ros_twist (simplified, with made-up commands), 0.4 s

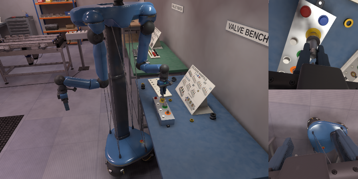R 44 -513 153, 0 0 -100, -99 12 0, 94. L 297 232 146, 0 0 -100, 15 99 0, 17. Base. Camera 1294 -594 959, -75 41 -52, 50 87 -3

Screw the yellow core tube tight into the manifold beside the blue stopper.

right_twist: {linear: {x: 0.000, y: 0.000, z: 0.000}, angular: {x: 0.00, y: 0.00, z: 0.00}}
right_gripper: {position: 0.094}
left_twist: {linear: {x: 0.001, y: -0.001, z: -0.035}, angular: {x: 0.00, y: 0.00, z: 0.00}}
left_gripper: {position: 0.000}
cmd_vel: {linear: {x: 0.000, y: 0.000}, angular: {z: 0.000}}
